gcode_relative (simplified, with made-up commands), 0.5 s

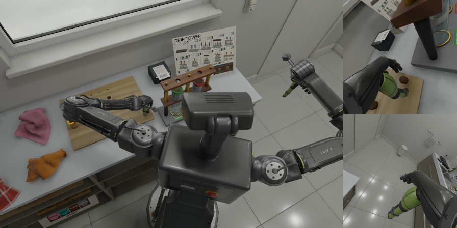R 489 -372 1134, -1 0 -100, 58 -82 -1, 96, tips 15 -12 123, 21 106 124, 4 106 125, -13 107 122, -28 104 102. L 403 342 834, 0 0 -100, -100 9 0, 57, tips 15 -10 124, 23 -82 125, 7 -82 125, -10 -40 66, -21 -39 59. Base. Camera -262 68 1941, 51 10 -85, 23 -97 3

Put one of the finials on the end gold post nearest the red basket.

T1 G91 G1 X-0.4 Y0.1 Z0.2
T2 G91 G1 X-0.5 Y-0.2 Z-7.7 A0.0 B0.0 C0.0 S41.1
T2 M100 (thumb) 0.0 -5.8 0.0
T2 M100 (index) 0.0 7.8 0.0
T2 M100 (middle) 0.0 7.8 0.0
